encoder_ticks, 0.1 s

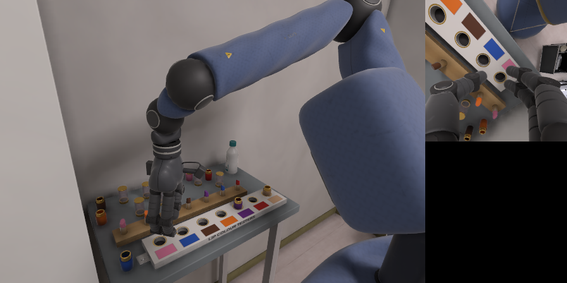R joints 144 8 -100 121 -55 44 68, 435 158 78, 0 1 -100, -82 58 1, 34, tips 0 -29 177, 15 28 178, -15 27 178. Torso joints 316. Base. Camera -24 258 469, 85 -39 -37, -41 -91 2
3691,2144,916,3429,1417,2549,2821,34,0,-29,177,15,28,178,-15,27,178,316,0,0,2048

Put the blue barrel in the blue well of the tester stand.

3691,2092,928,3393,1437,2546,2751,34,0,-29,177,15,28,178,-15,26,178,317,0,0,2048
